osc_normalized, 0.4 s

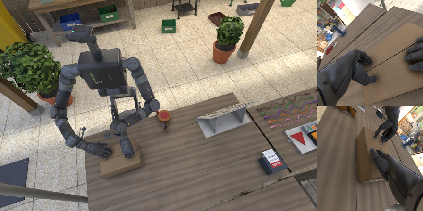R 482 -104 92, 2 5 -100, 30 95 5, 29, tips 55 104 74, 27 143 97, 3 152 103, -18 144 99, -40 122 87. L 527 104 122, 1 0 -100, -97 -22 -1, 44, tips 15 -17 124, 21 -76 125, 4 -76 125, -13 -78 121, -28 -80 109. Base. Camera 905 351 1281, -54 1 -84, 10 99 -5

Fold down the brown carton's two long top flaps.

[-0.140, -0.034, 0.301, 0.000, 0.000, 0.000, 0.45, 0.000, 0.000, 0.000, 0.000, 0.000, 0.000, 0.006, 0.005, -0.003, 0.000, 0.000, 0.000, 0.000, 0.000, 0.000, 0.133, 0.028, 0.282, 0.041, -0.154, 0.001, 0.05, 0.000, 0.000, 0.000, -0.001, -0.015, 0.001, -0.003, -0.008, 0.003, 0.000, 0.000, 0.000, 0.000, 0.000, 0.000, 0.000, 0.000, 0.000]
